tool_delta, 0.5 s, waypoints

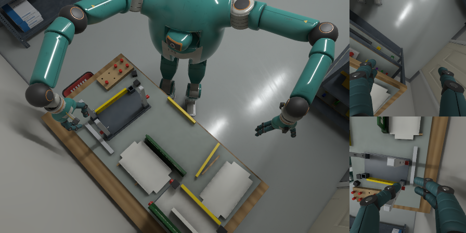R -352 870 299, 16 99 2, -59 11 -80, 27, tips 0 -23 146, 12 21 147, -12 22 147. L 446 970 275, 9 99 -11, 99 -10 -13, 126, tips 0 75 146, 12 -74 146, -12 -74 147. Base. Camera 1092, 1 94 34, 100 -1 0

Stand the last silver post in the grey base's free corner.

R490526654500488517501t500500499i500499500m500501500 L500500500500500500500t500500500i500500500m500500500 B500500500
